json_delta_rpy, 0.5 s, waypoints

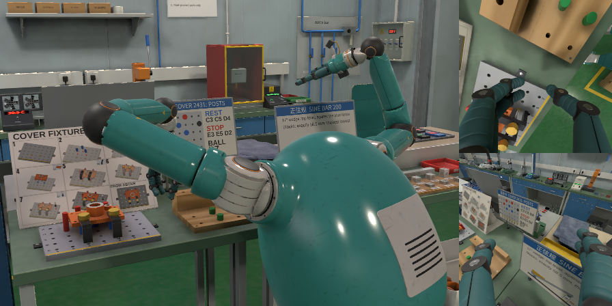R 405 -424 403, 88 21 -42, 28 -96 11, 126, tips 0 -75 146, 12 74 147, -12 74 147. L 481 135 114, 2 2 -100, -100 -7 -2, 34, tips 0 26 146, 12 -25 147, -12 -25 146. Base. Camera -642 956 547, 70 -67 -23, -70 -72 -1

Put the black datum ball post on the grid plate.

{"right": {"position": {"x": -0.2, "y": -0.2, "z": 0.0}}, "left": {"position": {"x": -56.3, "y": -189.4, "z": 0.5}, "rotation": {"roll": -0.7, "pitch": 0.5, "yaw": 0.0}, "thumb": {"thumb_x": 0.0, "thumb_y": -0.2, "thumb_z": 0.0}, "index": {"index_x": 0.0, "index_y": 0.6, "index_z": 0.0}, "middle": {"middle_x": 0.0, "middle_y": -0.4, "middle_z": 0.0}}, "base": {"forward": -0.1, "left": 0.2, "turn_left": 0.0}}
